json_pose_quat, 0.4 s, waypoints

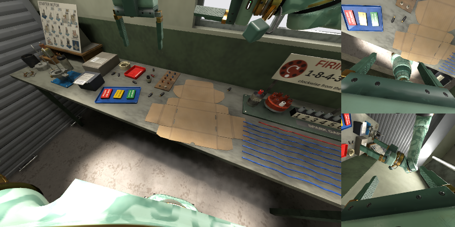R 510 36 490, 24 97 3, -65 13 75, 110. L 546 199 358, 0 0 -100, 0 -100 0, 110. Base. Camera 155 16 510, 61 13 -78, 22 -98 0
{"right": {"position": [0.510, 0.036, 0.490], "rotation": [0.333, -0.168, 0.675, 0.637], "gripper": 0.110}, "left": {"position": [0.546, 0.199, 0.358], "rotation": [0.000, -1.000, -0.001, 0.002], "gripper": 0.110}, "base": [0.000, 0.000, 0.000]}

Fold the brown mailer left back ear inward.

{"right": {"position": [0.588, -0.022, 0.439], "rotation": [0.137, 0.361, 0.624, 0.680]}}
